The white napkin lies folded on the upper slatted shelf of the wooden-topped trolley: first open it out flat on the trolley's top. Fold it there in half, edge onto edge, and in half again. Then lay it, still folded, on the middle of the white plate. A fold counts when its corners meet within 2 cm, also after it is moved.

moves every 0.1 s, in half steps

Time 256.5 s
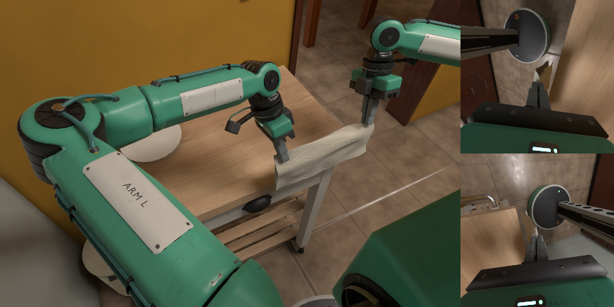C552 R578648388501592462545465418002e667610390 L524649362530592474467535587002e439573319

R527560434483498493500 L526564440485502493500
R515582463486498495500 L512584469488502495500
R502590496492498497500e497526492 L498588498492502497500e513560515
R484578531496498496500e470530502 L482574533e518546521
R472554558 L469550562e524534522
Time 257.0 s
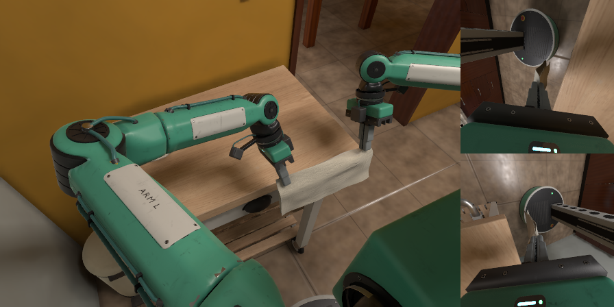C552 R579668386505588453545456422002e668618387 L524668362533588466469544585002e441587321

R464530577500500498500 L460528579500500500500e526524524
R458514587 L458512585e528522524
R458506589 L456506587e534518530
R460506585 L458506583e536516529
R464508579 L464508577e540518531
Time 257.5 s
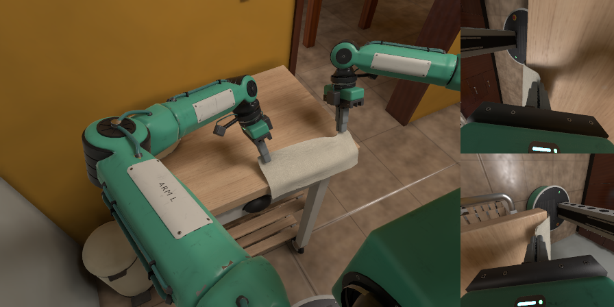C552 R568673409505588453544456422002e651620393 L514673384533588466469544584002e448592328

R465508573 L465506571e542516531
R467510569 L467508567e547520533
R469512564 L469510564e551524532
R469510564 L471510562e557526534
R470510560 L472508560e562522531
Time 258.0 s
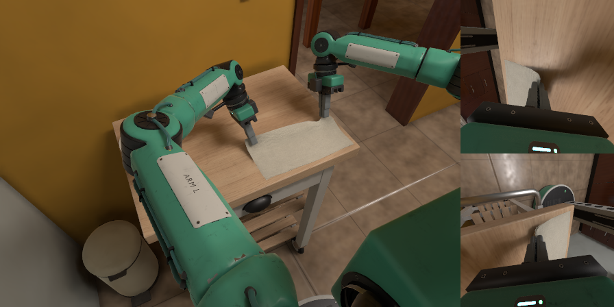C552 R560676427505588453544456422002e634618397 L506675402533588466469544584002e459597335

R477510548 L477510546e560522530
R485512535 L482510533
R488508527 L486508525
R490504523500500500510 L490504521502500500510
R491494517500500500506 L491496515502500500506
